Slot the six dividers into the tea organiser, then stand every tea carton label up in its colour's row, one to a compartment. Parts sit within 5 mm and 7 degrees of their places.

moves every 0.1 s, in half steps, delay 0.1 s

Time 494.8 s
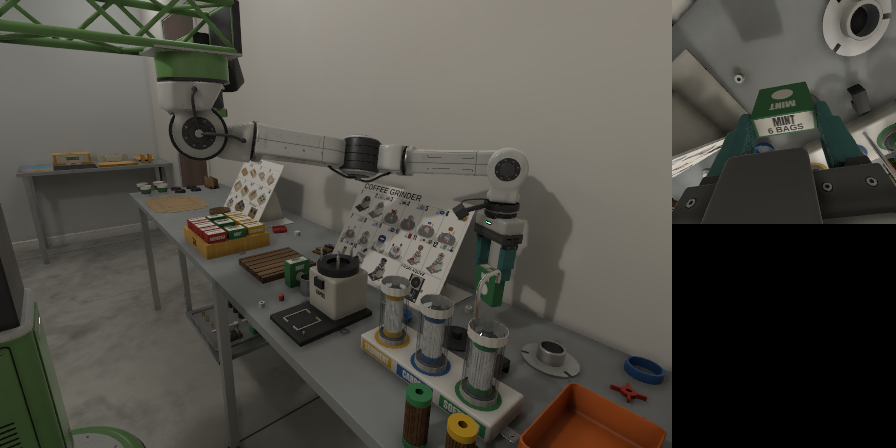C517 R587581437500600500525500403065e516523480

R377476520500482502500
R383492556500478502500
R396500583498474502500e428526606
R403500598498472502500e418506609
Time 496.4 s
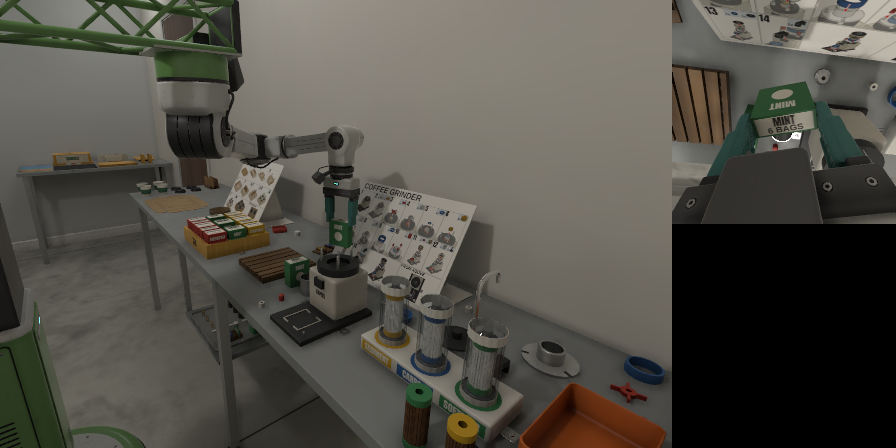C517 R503575504500600500584499447065e432527546

R390500581500468502500e348466483
R390500581500466500500e352466469
R390500581500466500500e361480456
R389500579500466500500
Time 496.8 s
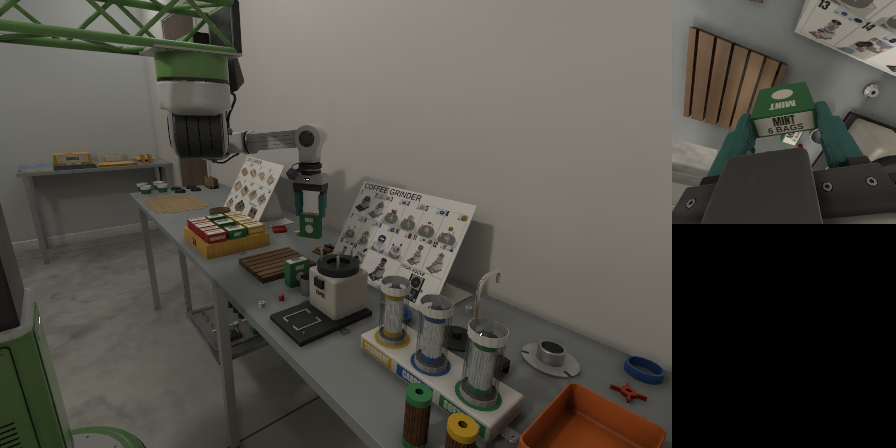C517 R480575522500600500595500469065e400523542

R389500579500466502500
R390500581500466502500
R390500581500466502500e411494437
R390500581500466500500e421490438
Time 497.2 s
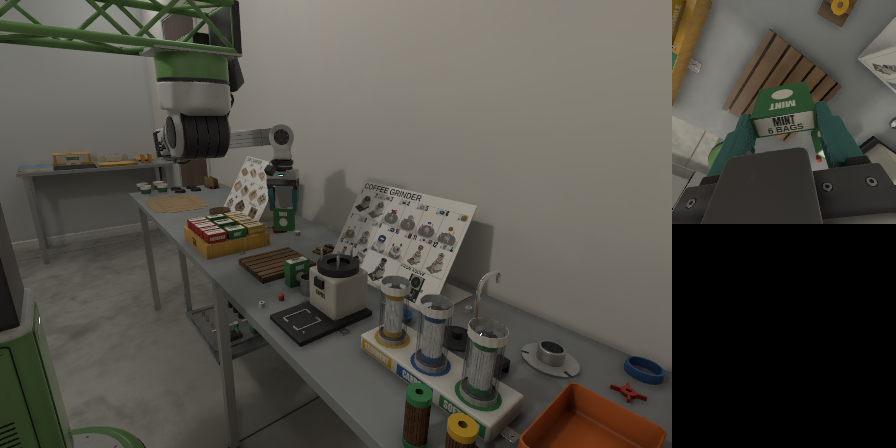C517 R457575539500600499600500493065e375523530

R390500581502468500500e436492442
R390500581502468500500e449494449
R389500579500466502500e460492458
R389500579500466502500e471494467
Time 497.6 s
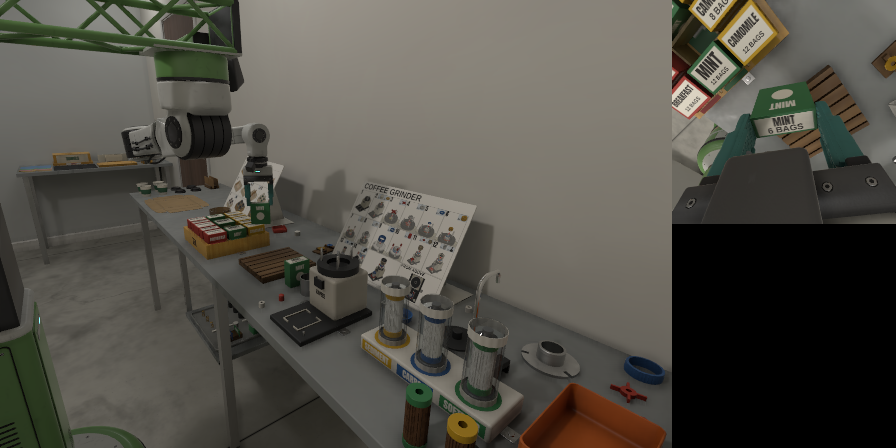C517 R433575557501600500599499517065e361521518

R392500581500466500500e477494474
R392500581502466500500e489494487
R390500581502466502500e493494493
R393498579500468502500e502494504
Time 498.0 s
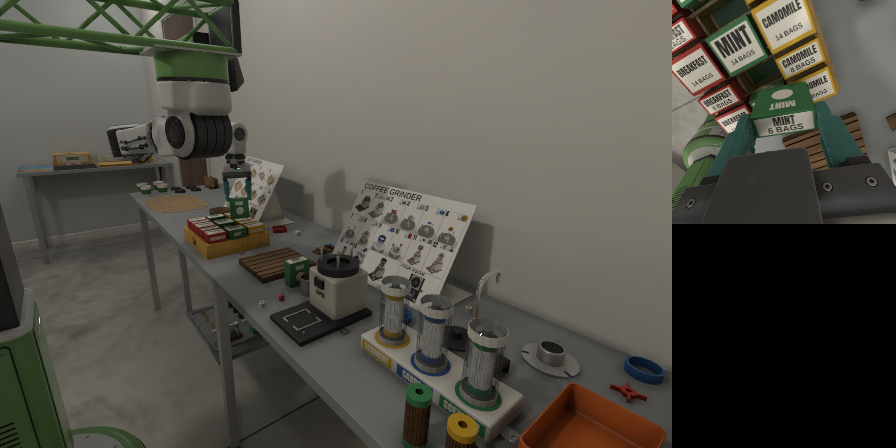C517 R410576574501600499591500541065e356520512

R401502574500470500500e507494509
R425510558502478500500e509498513
R451518537502486502500
R480514518
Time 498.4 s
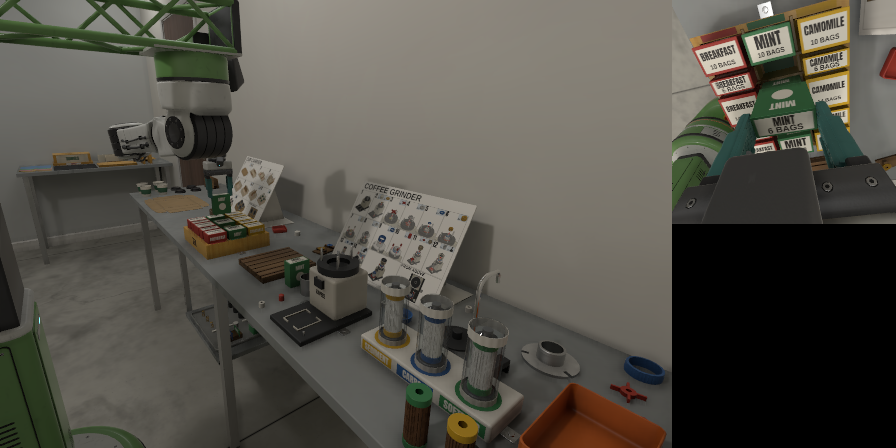C517 R390577589501600499580500559065e357519514

R495506507500498502500
hold
hold
hold
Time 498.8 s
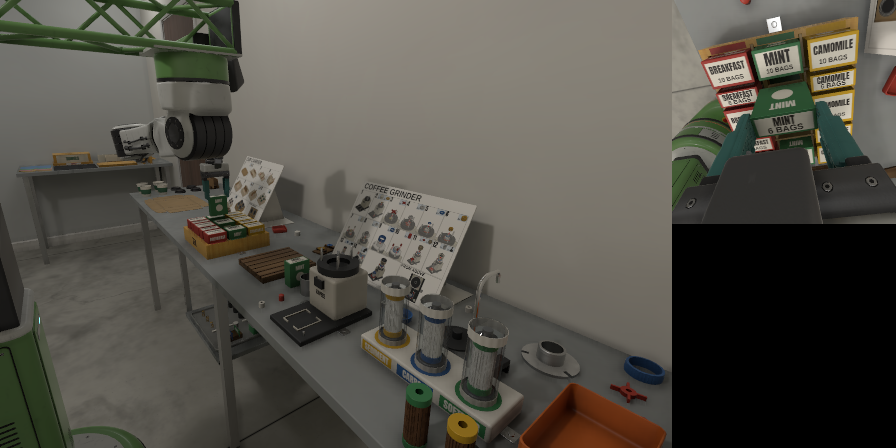C517 R387579591500600500579500562065e357520515

hold
R502522500500500498500
R500546500
R500556498498500498500
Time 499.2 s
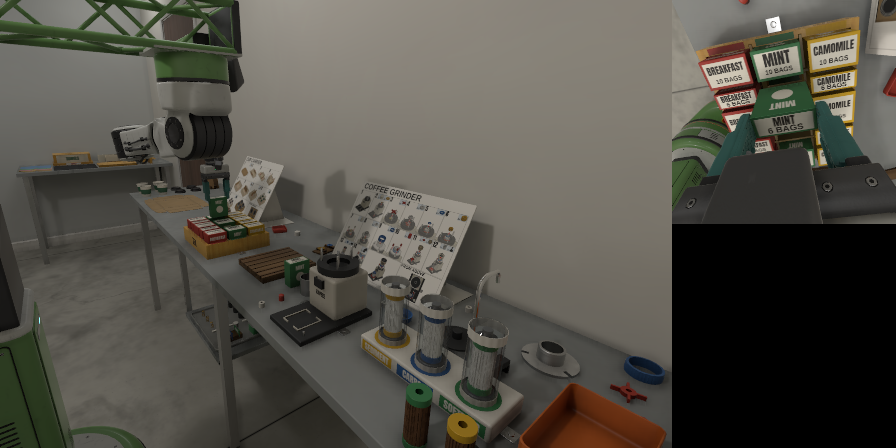C517 R387582591500600499579500562065e358521515

R500548500
R502546500
R502546500e504516498
R500542500
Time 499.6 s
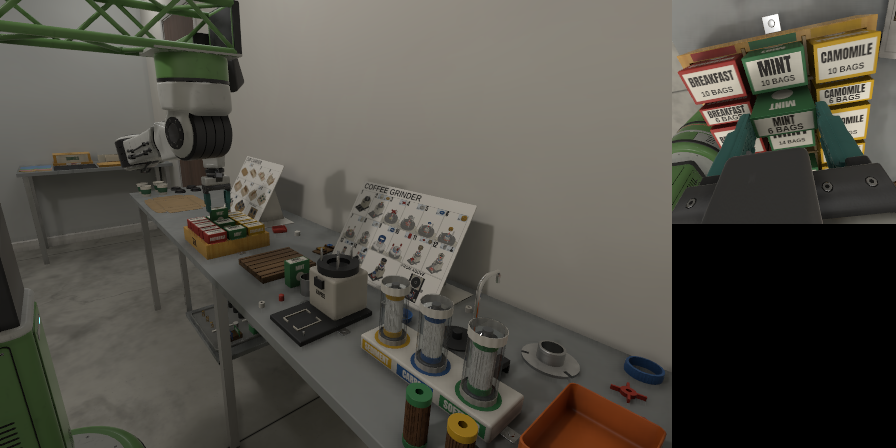C517 R387592591501600498579500562065e359527515

R498534500
R500520500
hold
hold
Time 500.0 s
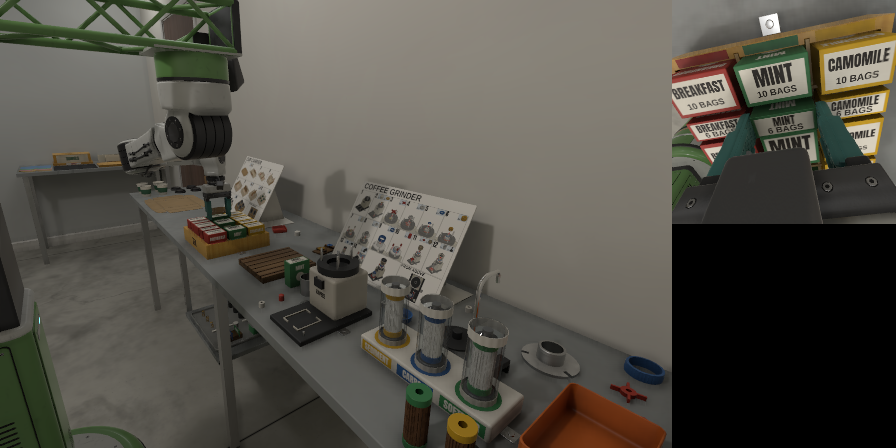C517 R387598592501600499579500562065e360530515

R500498498500500500510
hold
hold
hold
hold
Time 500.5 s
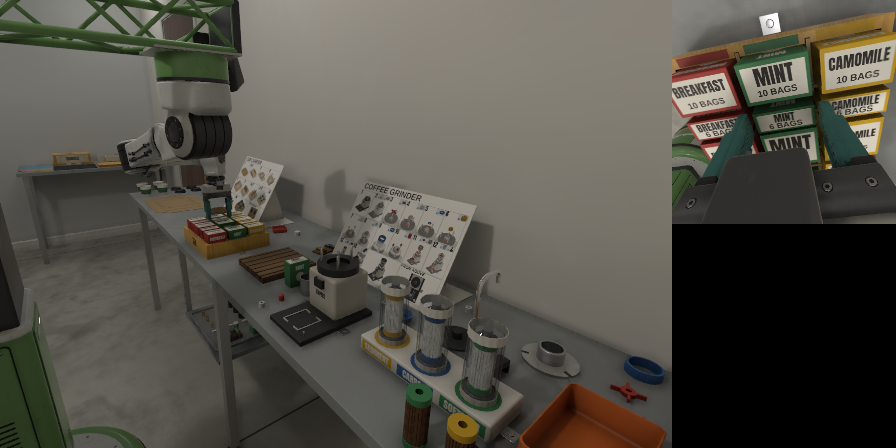C517 R387598591501600499579500562075e360530515

hold
hold
hold
R505480493500502500500
R516464482500508500473
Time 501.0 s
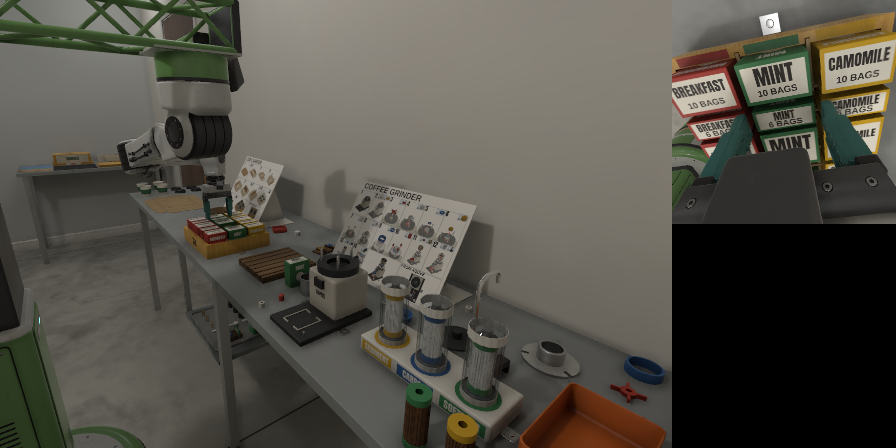C517 R387598591501600499579500562075e360530515

R544470453500524500500
R571488425500538500500e475500468
R583498407500544500500e477502468
R587500405500546500500e483504476
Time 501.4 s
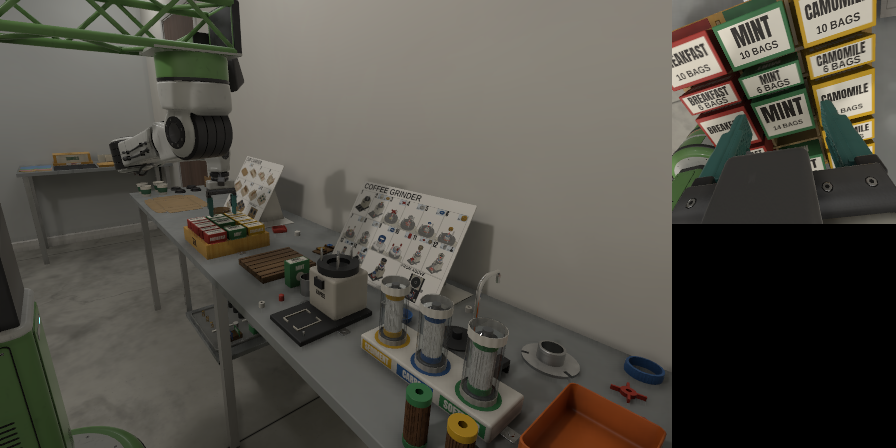C517 R395593582500600499587500549072e356529510

R589500405500546498500e490506483
R589500403498546498500e495506490
R589500403498546500500e502504502
R589500403500548500500e509508509
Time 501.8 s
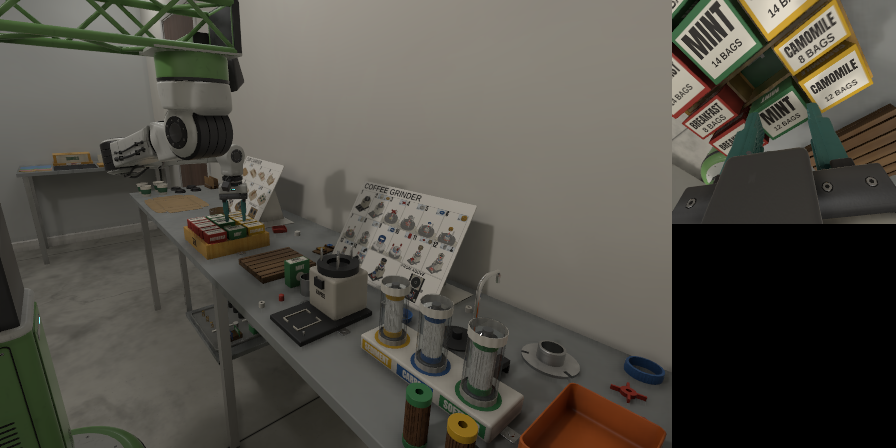C517 R413593562500600499598500518048e353529506

R591500404500548500500e514508519
R591500404498546500500e523506532
R589500405498546500500e530508539
R587500403500546498500e543510546
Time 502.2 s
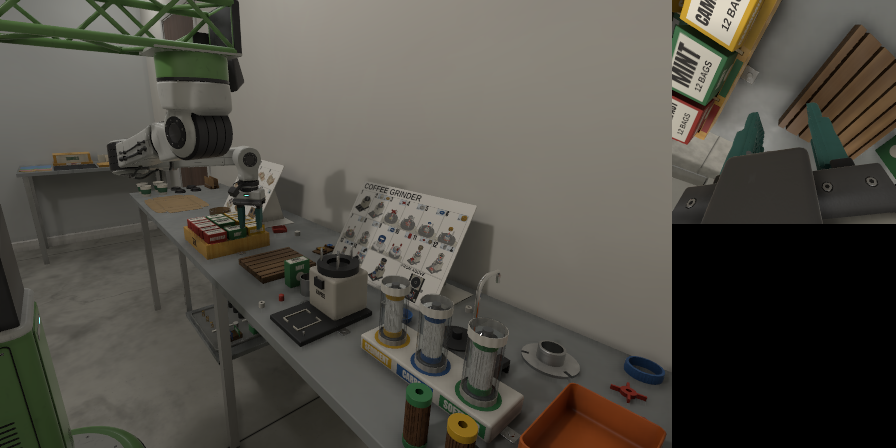C517 R432593542499600500599501483048e356531510

R589500405500546498500
R589500405500546500500
R589500405500546500500
R587500405500546500500
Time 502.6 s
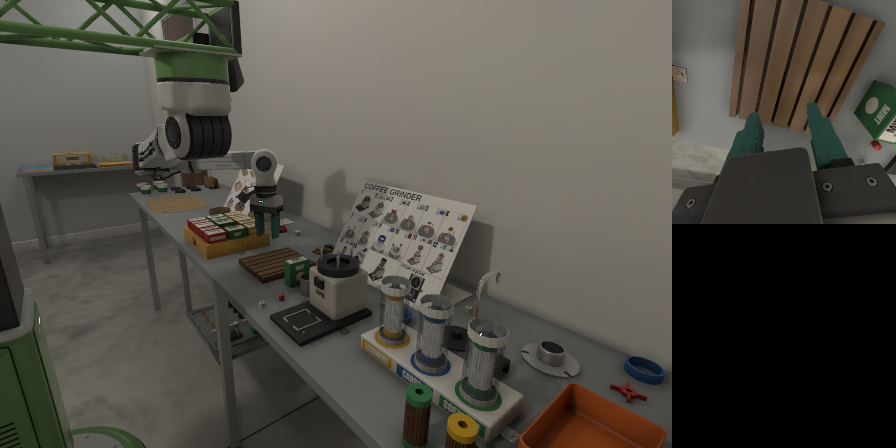C517 R450593521500600500587500451048e368534522

R585500409498546500500
R580498414498542500500e627520562
R563500431500534498500
R543500451500524498500
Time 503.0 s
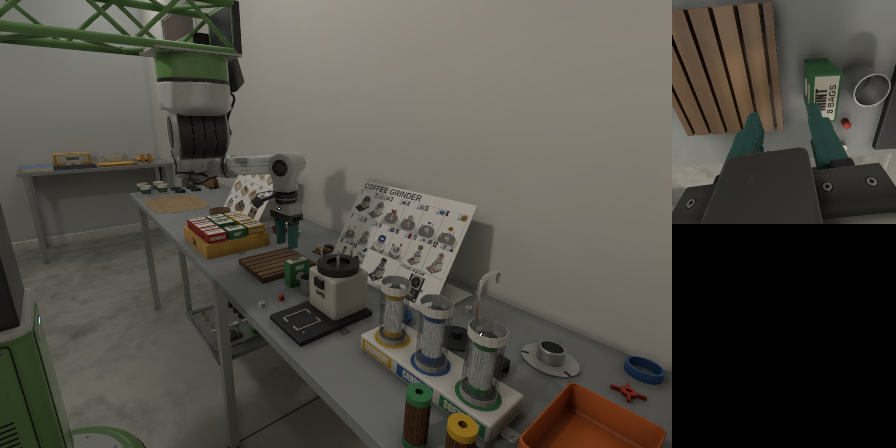C517 R468593502499600500567500426048e393539536

R521500474
hold
R500498500500500500500
hold
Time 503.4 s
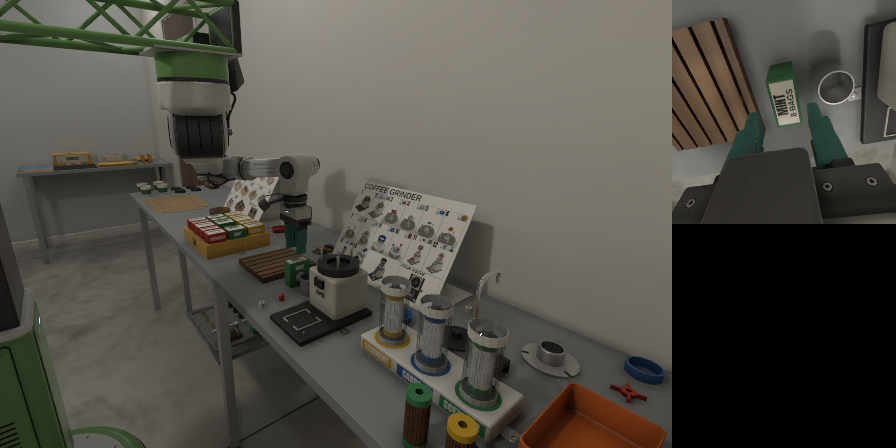C517 R474593495500600500559500419048e404541539

hold
R500500500
hold
R502500500
hold
R500500500
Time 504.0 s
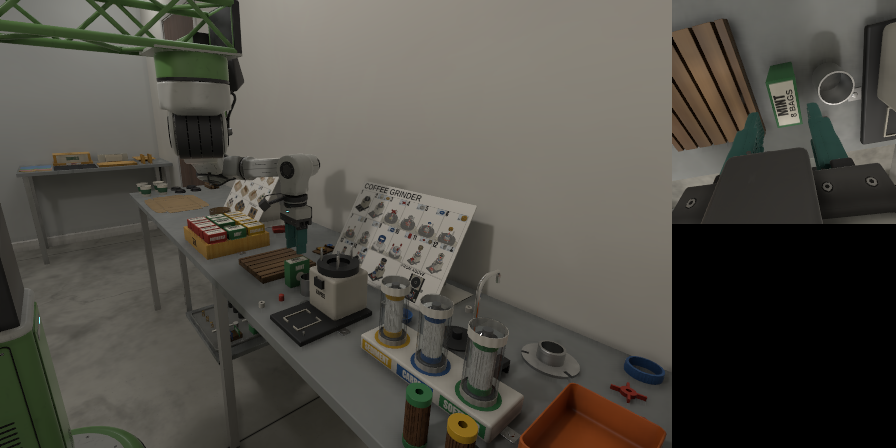C517 R474593495500600500559500419048e404541539

hold
R500500500
hold
R500510500
R502530498500498500500
R502542498
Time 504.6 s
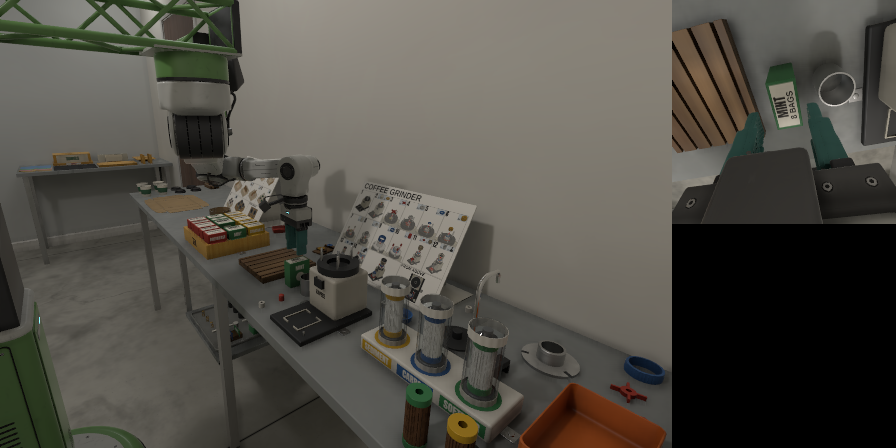C517 R474595495500600500559500419048e404541539

R502542498
R500530500
R500514500
R500504500
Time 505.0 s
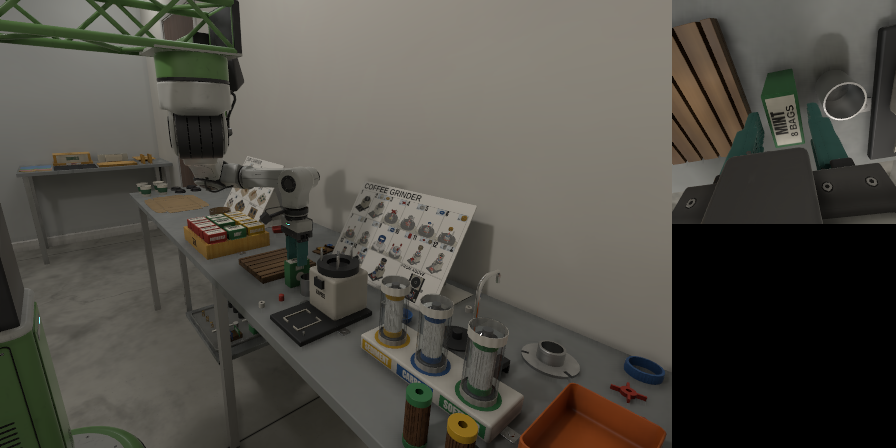C517 R474603495500600500559500419048e403545537

R500500500
R500498500500500500483
hold
hold
